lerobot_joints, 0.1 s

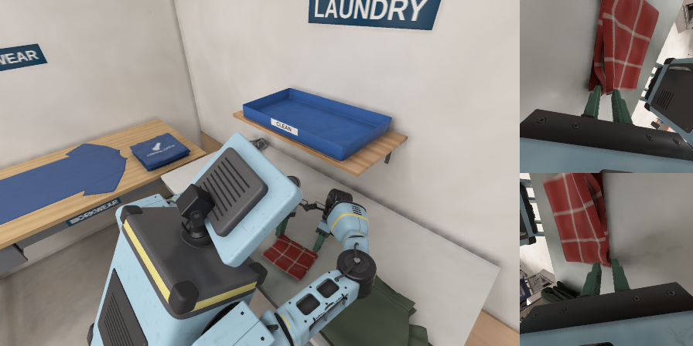R joints 124 14 -95 61 -64 107 -55, 533 -95 36, -50 0 -86, 83 27 -49, 20. L joints 113 20 -80 77 116 -100 -19, 480 54 34, -55 -23 -80, -80 -11 58, 21. Torso joints 319. Base. Camera -5 -448 860, 50 63 -59, 75 -65 -6
{"right_j1.pos": 123.6, "right_j2.pos": 13.6, "right_j3.pos": -94.7, "right_j4.pos": 61.3, "right_j5.pos": -64.3, "right_j6.pos": 106.6, "right_j7.pos": -55.4, "right_grip.pos": 18, "left_j1.pos": 113.2, "left_j2.pos": 20.3, "left_j3.pos": -79.8, "left_j4.pos": 77.3, "left_j5.pos": 116.1, "left_j6.pos": -100.4, "left_j7.pos": -18.6, "left_grip.pos": 19, "t1.pos": 318.8, "forward.pos": 0.0, "left.pos": 0.0, "turn_left.pos": 0.0}

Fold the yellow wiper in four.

{"right_j1.pos": 125.0, "right_j2.pos": 15.3, "right_j3.pos": -94.2, "right_j4.pos": 64.4, "right_j5.pos": -65.7, "right_j6.pos": 103.9, "right_j7.pos": -53.6, "right_grip.pos": 18, "left_j1.pos": 115.5, "left_j2.pos": 21.3, "left_j3.pos": -80.9, "left_j4.pos": 78.4, "left_j5.pos": 114.7, "left_j6.pos": -99.4, "left_j7.pos": -19.7, "left_grip.pos": 19, "t1.pos": 318.9, "forward.pos": 0.1, "left.pos": 0.0, "turn_left.pos": 0.0}
